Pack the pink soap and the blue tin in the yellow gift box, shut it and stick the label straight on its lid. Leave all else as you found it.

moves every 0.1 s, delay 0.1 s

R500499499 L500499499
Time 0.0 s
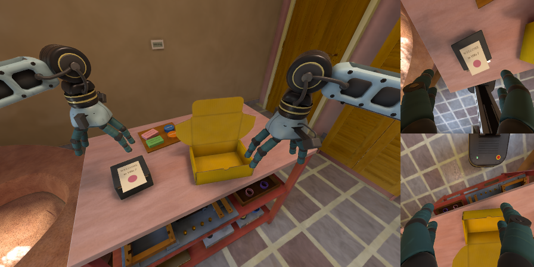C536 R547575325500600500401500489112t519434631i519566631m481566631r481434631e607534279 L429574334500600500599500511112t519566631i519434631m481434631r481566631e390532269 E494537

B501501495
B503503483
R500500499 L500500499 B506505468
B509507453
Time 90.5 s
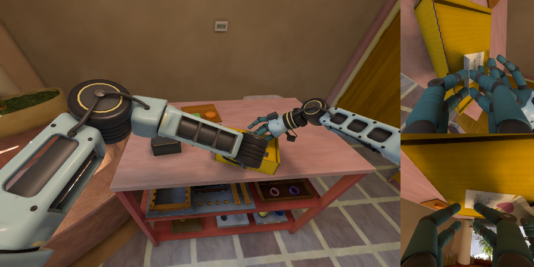C541 R550603368438569536462514409021t519482631i519519631m481518631r481482631e602554275 L543603347533568565531427561000t518507631i519495631m481496631r481509631e453540309 E510541

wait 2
Lt500492496i500513493m500513493r500487493
Ri500504501 L499498500t500488494i500519489m500519489r500480490
L499496500i500520488m500520488r500480489
L499494500t500488493r500480489e500493498
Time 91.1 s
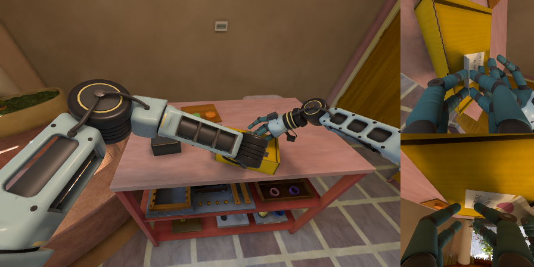C541 R550603368437569536462514409021t519482631i519519631m481518631r481482631e602554275 L543603347533568565531427561000t518507630i519495630m481497630r481508630e453540309 E510541

L498493499m500521488e501493498
L498492498t500488494e498495499
R499500499 L499500499e500503501
hold
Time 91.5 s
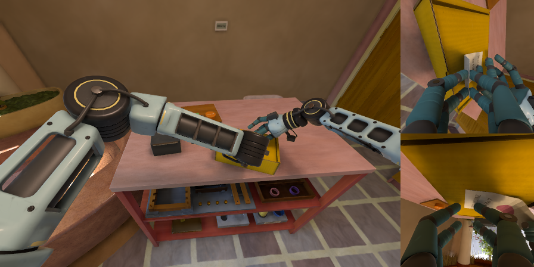C541 R550603368437569536462514409021t519482631i519519631m481518631r481482631e602554274 L543601346533568565531427561000t518507630i519496630m481497630r481508630e453538308 E510541

R499499500500500500500 L499506501
hold
L499501500
hold
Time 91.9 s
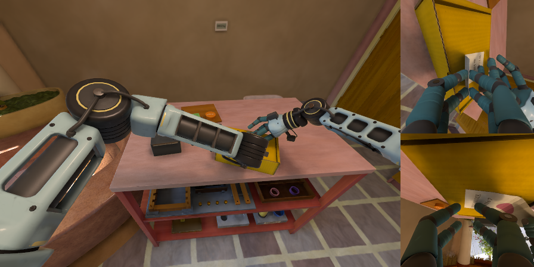C541 R550603368437569536462514409022t519482631i519520632m481518631r481482631e602554274 L543603347533568565531427561000t518507630i519495630m481497630r481508630e453540309 E510541

R499498497i500502500 L499499499t500484491i500526483m500526483r500474484
R502494495500499499500 Lt500483490i500527482m500527481r500472482
R506492491499498499500i500501500
R512493485497496498500i500498499 Lm500527481
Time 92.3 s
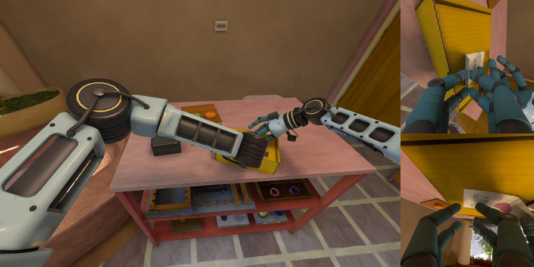C541 R550602367438569536462514408024t519482631i519522632m481518631r481482631e603553274 L543603346533568565531427561000t518506630i519496630m481497630r481508630e453540309 E510541

R517496480496495497500i500497499
R519499478496494496500
R516503481497495497500i500498500
R510508487
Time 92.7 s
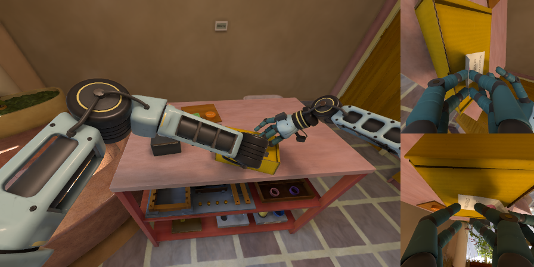C541 R556601361438573530468511406021t519482631i519519631m481518631r481482631e606552270 L543603346533568565531427561000t518506629i519496630m481497630r481508630e453540308 E510541

R504512493499498499500
R501513497
R499511499 L499499500
L499498500499500500500
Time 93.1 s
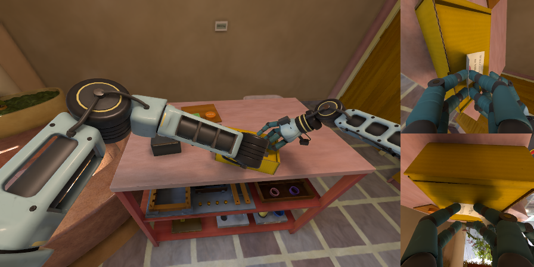C541 R558604360438573528470510405019t519482631i519517630m481518631r481482631e607553270 L543603347533568566531427561000t518506629i519496630m481497630r481508630e453540309 E510541

L499497501
R501508501i500503502 L500496501498500501500
L500495501498499501500
Ri500504502 L500494501498499501500
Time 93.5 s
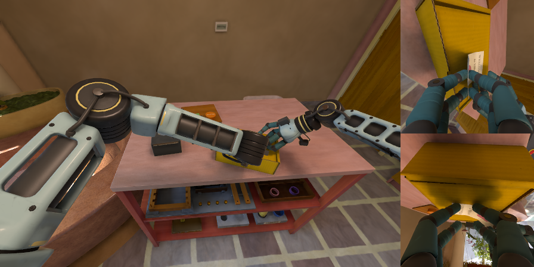C541 R558604360438573527470510405018t519482631i519516630m481518631r481482631e607553271 L544602347533569564531428562000t518506629i519496630m481497630r481508630e453539309 E510541

Ri500504503 L500494501498499501500
Ri500505503 L500494501498500501500
L500494501498500501500
Ri500505503 L500495500498500501500
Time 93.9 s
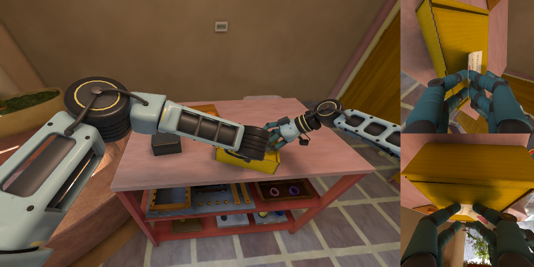C541 R558604360438573527470510405019t519482631i519517630m481518631r481482631e607553271 L544600347532571563532429563000t518506629i519496630m481497630r481508630e453539309 E510541

Ri500506503 L500496501
hold
hold
Ri500507503
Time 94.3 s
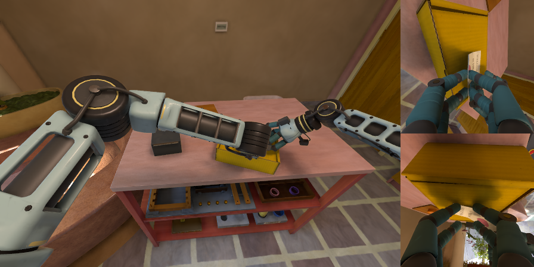C541 R558604360438573527470510405019t519482631i519517630m481518631r481482631e607553271 L544599348531572562532430564000t518506629i519496630m481497630r481508630e453538309 E510541

hold
Ri500508504
hold
hold
Ri500509503
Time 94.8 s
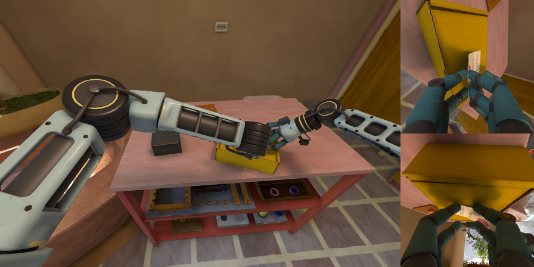C541 R558604360438573528470510405019t519482631i519517631m481518631r481482631e607553271 L544599348531572562532430564000t518506629i519496630m481497630r481508630e453538309 E510541

Ri500509503 L501500501
hold
Ri500510503
Lt501484491i500527481m500528480
hold
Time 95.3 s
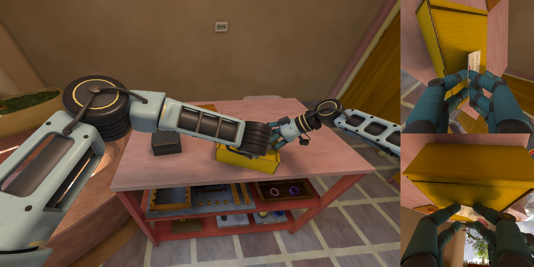C541 R558604360438573528470510405019t519482631i519517631m481518631r481482631e607553271 L544599348531572562532430564000t518506629i519496630m481497630r481508630e453538309 E510541

Ri500510503
Lt500485492i500525483m500526482r500474484
Ri500511503 L500498501t500488494i500522486m500523485r500477487
L500495501t500489495i500520488m500521487r500480488
L501492502501500499500t500490496i500518490m500519489r500481490
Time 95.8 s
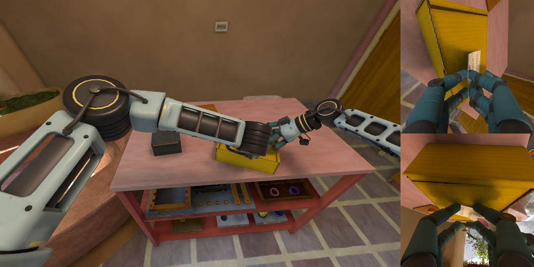C541 R558604360438573528470510405019t519482631i519517631m481518631r481482631e607553271 L544599348531572562532430564000t519506629i519496630m481497630r481508630e453538309 E510541

R500508500i500511503 L501490503503500499500t500491497i500517491m500518490r500483491
R501502501 L502491506505498498500t500491496i500516491m500517490
R502494502500500499500i500512503 L502492509508497497500t500492496r500484492
R503488507494505502500 L503496511511493495500i500515491m500516490r500485492
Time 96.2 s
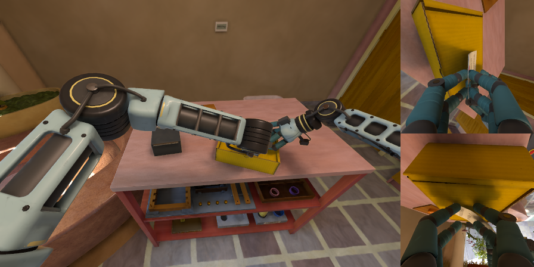C541 R558604360438574528470510405020t519482631i519518631m481518631r481482631e607553271 L544596349532570564531428563000t519507630i519496630m481497631r481508630e453537309 E510541

R503483513487511505500 L502499511513489494500t500492497i500515492m500516491
R501482519481516509500i500499499 L501504508513489494500r500485493
R498485522478519511500i500492498 L499510504511492495500
R488491520482515509500i500491497 L499513501508496497500i500514493r500486493
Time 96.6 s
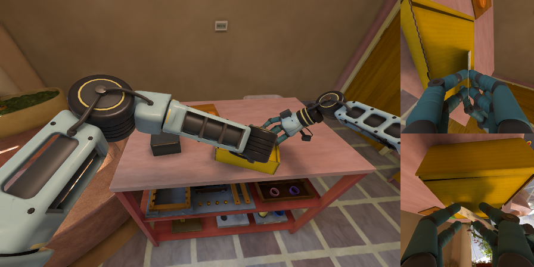C541 R559599364437574524459494409029t519482631i519527633m481518631r481482631e600552276 L545595352528558576520419555000t518507630i519496630m481497630r481508630e457539307 E510541

R478494516 L498515498
R472496512496504503500 L498514496503499499500m500515492e506505499
R472497508 L498512495t500493497e506504499
R479498505i500499500 L498508496e503504500
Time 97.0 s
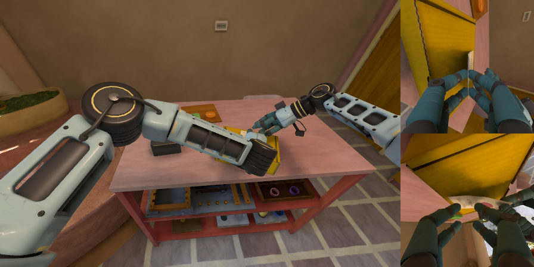C541 R553597369434572521451480416022t519482631i519519631m481518631r481482631e593552281 L545600352527553580517415550000t518507630i519495631m481497630r481508630e459541307 E510541

hold
hold
L499501499
hold
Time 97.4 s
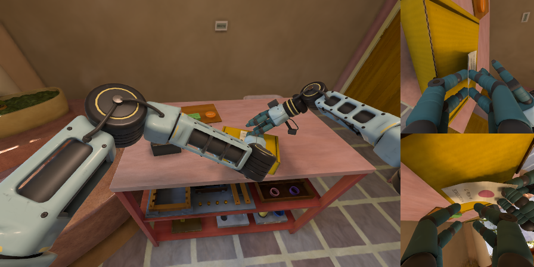C541 R549597371434572522450479416021t519482631i519519631m481518631r481482631e591552282 L544602351527553581517415550000t518507630i519495631m481497630r481508630e459541307 E510541

hold
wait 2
L498499498
hold
hold
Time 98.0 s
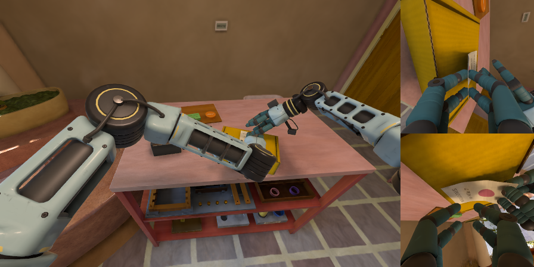C541 R549597371434572522450480416021t519482631i519519631m481518631r481482631e591552282 L545602351527553580517415550000t518507630i519495631m481497630r481508630e459541307 E510541

L498499499
hold
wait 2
R493504499
R487509500
